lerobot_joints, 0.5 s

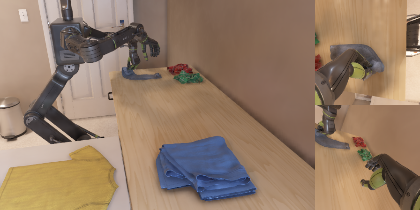R joints 84 71 -72 112 97 -55 -6, 476 -231 1031, 12 13 -98, 68 71 17, 43, tips 15 18 124, 21 76 125, 4 76 125, -12 76 122, -28 78 109. L joints 60 38 -66 107 69 -102 7, 384 176 851, -36 52 -78, -43 65 63, 0, tips 15 -39 124, 21 -51 126, 2 -49 125, -13 -47 121, -27 -49 109. Torso joints 393. Base. Camera 228 -1776 1423, 17 90 -41, 98 -19 -2
{"right_j1.pos": 83.8, "right_j2.pos": 71.1, "right_j3.pos": -72.1, "right_j4.pos": 112.1, "right_j5.pos": 97.2, "right_j6.pos": -55.0, "right_j7.pos": -5.9, "right_grip.pos": 45, "right_thumb_x.pos": 15.1, "right_thumb_y.pos": 17.9, "right_thumb_z.pos": 124.3, "right_index_x.pos": 21.0, "right_index_y.pos": 75.6, "right_index_z.pos": 124.9, "right_middle_x.pos": 4.3, "right_middle_y.pos": 75.7, "right_middle_z.pos": 124.8, "right_ring_x.pos": -12.4, "right_ring_y.pos": 75.9, "right_ring_z.pos": 121.8, "right_little_x.pos": -27.8, "right_little_y.pos": 78.2, "right_little_z.pos": 109.4, "left_j1.pos": 59.6, "left_j2.pos": 38.1, "left_j3.pos": -66.5, "left_j4.pos": 107.4, "left_j5.pos": 69.0, "left_j6.pos": -101.8, "left_j7.pos": 6.6, "left_grip.pos": 0, "left_thumb_x.pos": 14.6, "left_thumb_y.pos": -38.7, "left_thumb_z.pos": 124.5, "left_index_x.pos": 21.3, "left_index_y.pos": -51.4, "left_index_z.pos": 126.0, "left_middle_x.pos": 2.2, "left_middle_y.pos": -49.1, "left_middle_z.pos": 124.7, "left_ring_x.pos": -12.6, "left_ring_y.pos": -46.6, "left_ring_z.pos": 121.2, "left_little_x.pos": -27.2, "left_little_y.pos": -49.0, "left_little_z.pos": 108.7, "t1.pos": 392.9, "forward.pos": 0.0, "left.pos": 0.0, "turn_left.pos": 0.0}

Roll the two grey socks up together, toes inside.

{"right_j1.pos": 83.8, "right_j2.pos": 71.1, "right_j3.pos": -72.1, "right_j4.pos": 112.2, "right_j5.pos": 97.2, "right_j6.pos": -55.0, "right_j7.pos": -5.9, "right_grip.pos": 45, "right_thumb_x.pos": 15.2, "right_thumb_y.pos": 17.8, "right_thumb_z.pos": 124.1, "right_index_x.pos": 21.0, "right_index_y.pos": 76.3, "right_index_z.pos": 124.7, "right_middle_x.pos": 4.3, "right_middle_y.pos": 76.5, "right_middle_z.pos": 124.8, "right_ring_x.pos": -12.5, "right_ring_y.pos": 75.6, "right_ring_z.pos": 121.6, "right_little_x.pos": -27.8, "right_little_y.pos": 78.3, "right_little_z.pos": 109.4, "left_j1.pos": 71.0, "left_j2.pos": 25.9, "left_j3.pos": -83.5, "left_j4.pos": 90.7, "left_j5.pos": 76.3, "left_j6.pos": -110.2, "left_j7.pos": 8.8, "left_grip.pos": 0, "left_thumb_x.pos": 20.2, "left_thumb_y.pos": -74.8, "left_thumb_z.pos": 105.3, "left_index_x.pos": 18.4, "left_index_y.pos": -28.7, "left_index_z.pos": 115.5, "left_middle_x.pos": 4.4, "left_middle_y.pos": -40.3, "left_middle_z.pos": 119.6, "left_ring_x.pos": -12.6, "left_ring_y.pos": -46.6, "left_ring_z.pos": 121.2, "left_little_x.pos": -27.1, "left_little_y.pos": -49.0, "left_little_z.pos": 108.7, "t1.pos": 392.8, "forward.pos": -0.1, "left.pos": 0.1, "turn_left.pos": 0.0}
